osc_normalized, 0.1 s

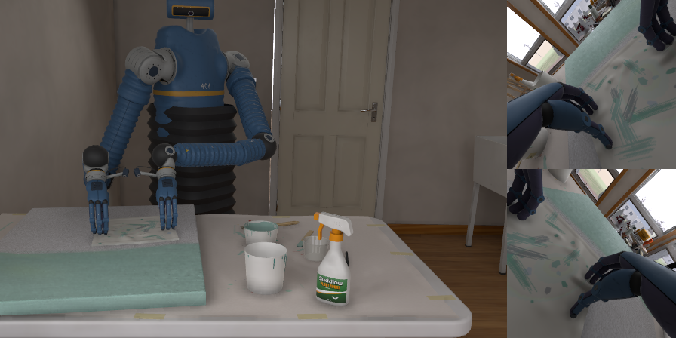R 345 -648 53, 0 0 -100, 87 -49 0, 56, tips 15 4 143, 23 75 142, 6 75 142, -10 76 138. L 441 -477 53, -1 0 -100, -87 49 1, 56, tips 14 -4 143, 23 -76 142, 6 -75 142, -10 -76 138. Camera 1716 -1379 567, -68 71 -21, 72 69 2

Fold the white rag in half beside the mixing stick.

[0.001, 0.000, 0.000, 0.000, 0.000, 0.000, 0.34, 0.001, 0.007, 0.001, 0.000, -0.009, 0.000, 0.000, -0.009, 0.000, 0.000, -0.009, 0.000, 0.000, 0.000, 0.000, 0.000, 0.000, 0.000, 0.34, -0.001, -0.009, -0.005, 0.000, 0.014, -0.005, 0.000, 0.004, -0.006, 0.000, 0.009, 0.000]
